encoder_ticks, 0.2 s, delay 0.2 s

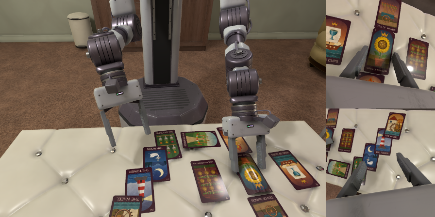R joints 12 -9 16 90 -26 -66 -11, 596 -161 85, 58 21 -79, 34 -94 0, 82. L joints 27 4 -24 56 2 -43 23, 675 143 11, 62 0 -78, 0 -100 0, 64. Torso joints 498. Camera 941 -122 440, -78 10 -61, 13 99 1
2188,1946,2233,3074,1755,1292,1923,82,2352,2090,1778,2682,2071,1554,2306,64,498

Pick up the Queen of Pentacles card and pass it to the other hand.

2207,1933,2283,3059,1673,1279,1910,79,2335,2104,1792,2754,2029,1508,2299,64,497
